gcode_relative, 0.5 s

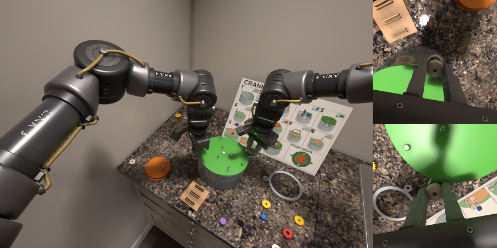R 585 -185 131, 0 0 -100, 77 64 0, 23. L 548 28 131, 0 0 -100, 91 42 0, 24. Base. Camera 132 11 673, 72 9 -69, 13 -99 0

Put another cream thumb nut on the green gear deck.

T1 G91 G1 X-0.3 Y0.5 Z-1.8 A-0.2 B0.0 C-52.2 S0.0
T2 G91 G1 X0.1 Y0.4 Z-0.9 A-0.1 B-0.1 C-44.6 S0.0
